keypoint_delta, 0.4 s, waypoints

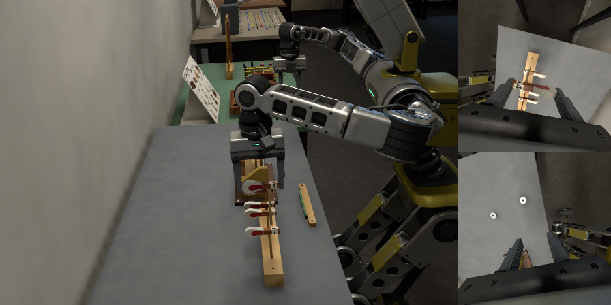R 188 520 1568, 0 100 0, 100 0 -1, 48. L 39 494 855, 4 100 -1, -100 4 1, 79. Base. Camera 1522, -3 43 90, 100 6 0

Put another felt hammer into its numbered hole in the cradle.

R500500499499500501499499501 L496463605513500499489501499 B501500500
